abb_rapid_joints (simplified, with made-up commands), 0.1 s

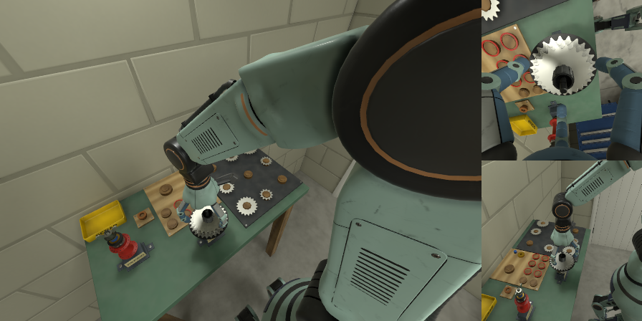R joints -15 -1 126 -3 47 -120, 323 87 147, 0 -1 -100, -73 68 0, 101, tips 0 -58 147, 51 30 146, -51 29 147. Torso joints 262. Base. Camera 40 163 645, 57 -40 -71, -58 -82 0
MoveAbsJ [-15.2,-1.2,125.7,-3.5,47.4,-119.6], v10, fine, tool0;
g_MoveTo 101.1;
Set_thumb [0.0,-58.0,147.2];
Set_index [51.1,29.8,146.5];
Set_middle [-50.7,29.2,146.7];
Set_torso [262.4];
Set_base [0.0,0.0,0.0];

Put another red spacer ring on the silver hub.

MoveAbsJ [-15.3,-1.7,124.8,-3.4,48.8,-120.1], v40, fine, tool0;
g_MoveTo 87.7;
Set_thumb [0.0,-49.0,146.6];
Set_index [43.2,25.3,146.5];
Set_middle [-43.2,24.6,146.7];
